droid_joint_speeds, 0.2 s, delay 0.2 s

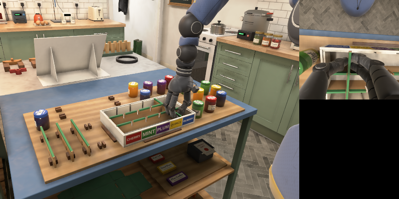R joints 20 123 -69 133 -33 -3 74, 262 -670 58, 6 2 -100, 85 52 6, 0, tips 0 -12 176, 15 11 177, -15 11 177. Torso joints 712. Base. Camera 424 172 525, -5 -90 -43, -100 3 5

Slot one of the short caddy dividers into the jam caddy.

[0.03, 0.14, 0.09, 0.07, -0.06, 0.11, 0.05, 0.93, 0.000, -0.021, 0.002, 0.000, 0.023, 0.002, 0.000, 0.023, 0.002, 0.001, 0.000, 0.000, 0.00]
